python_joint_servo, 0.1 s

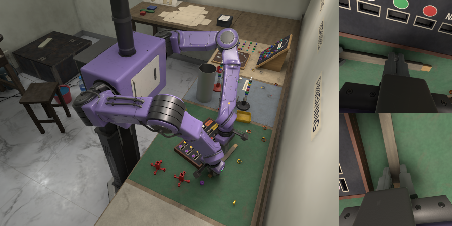R joints 113 -1 25 95 -29 -18 -31, 475 -36 17, 6 26 -96, 97 -23 0, 19. L joints 104 19 44 99 -78 -51 -101, 483 87 28, 14 -3 -99, 22 98 0, 5. Torso joints 799. Base. Camera 563 -606 930, -34 62 -70, 88 47 -1
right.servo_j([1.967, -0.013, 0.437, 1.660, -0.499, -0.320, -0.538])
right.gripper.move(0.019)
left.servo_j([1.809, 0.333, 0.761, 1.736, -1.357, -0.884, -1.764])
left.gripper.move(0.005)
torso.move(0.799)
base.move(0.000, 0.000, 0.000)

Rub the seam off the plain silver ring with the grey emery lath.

right.servo_j([1.964, -0.005, 0.441, 1.658, -0.501, -0.334, -0.547])
right.gripper.move(0.000)
left.servo_j([1.833, 0.442, 0.717, 1.774, -1.440, -0.836, -1.812])
left.gripper.move(0.000)
